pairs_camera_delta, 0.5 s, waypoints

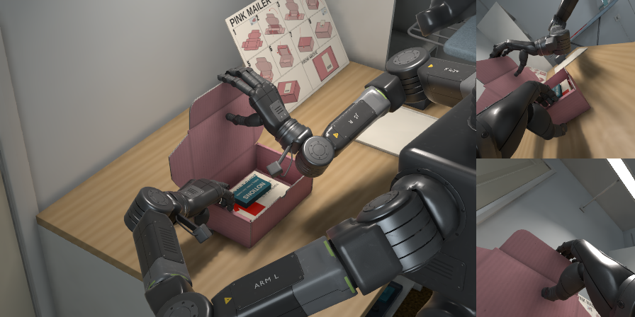R -20 -127 1525, -78 -21 58, -14 -86 -50, 77, tips 15 2 124, 21 97 125, 4 92 125, -13 95 122, -28 91 108. L -40 121 1475, 26 52 82, -55 77 -31, 52, tips 15 -14 125, 21 -79 125, 4 -81 126, -12 -81 122, -27 -83 109. Base. Camera 1044, 0 -81 -59

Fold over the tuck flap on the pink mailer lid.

R: position x=-8 y=+1 z=+8 rotation rx=+5.6 ry=-4.2 rz=+5.9 grip=-47 thumb thumb_x=+2 thumb_y=+36 thumb_z=-5 index index_x=-1 index_y=-19 index_z=+1 middle middle_x=+0 middle_y=-10 middle_z=-1 ring ring_x=+0 ring_y=-4 ring_z=+0 little little_x=+0 little_y=+0 little_z=+1 | L: position x=+0 y=+5 z=+3 rotation rx=-1.0 ry=-0.2 rz=+0.0 grip=-2 thumb thumb_x=+0 thumb_y=+0 thumb_z=+0 index index_x=+0 index_y=-1 index_z=+0 middle middle_x=+0 middle_y=+4 middle_z=+0 ring ring_x=+0 ring_y=+0 ring_z=+0 | base forward=+0 left=+0 turn_left=+0.0
